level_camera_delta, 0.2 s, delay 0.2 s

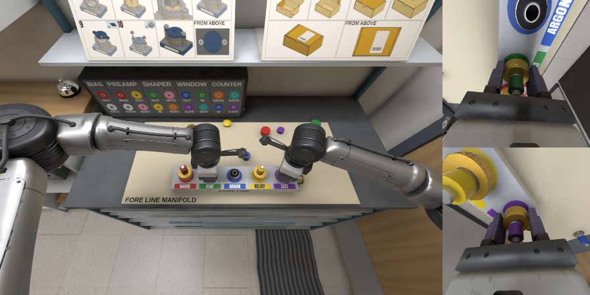R 209 528 227, 1 100 0, 47 0 88, 43. L -38 528 228, 0 100 0, 0 0 -100, 42. Base. Head 0 59. Camera 604, 0 85 52, 100 0 0

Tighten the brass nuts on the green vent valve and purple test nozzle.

R499500501501604500490 L501500500500605500490 B500500500 E500500
